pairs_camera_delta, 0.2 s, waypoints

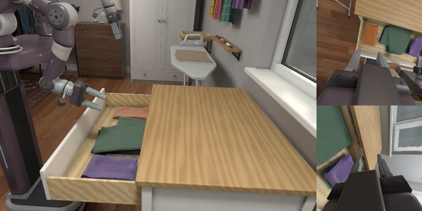R -245 -13 943, 92 38 13, 40 -82 -41, 47. L -223 -389 1230, 23 87 44, 2 45 -89, 49. Base. Camera 680, 3 -90 -43

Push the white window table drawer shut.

R: position x=+0 y=+0 z=+0 | L: position x=+0 y=+0 z=+0 | base forward=-54 left=+30 turn_left=+0.0
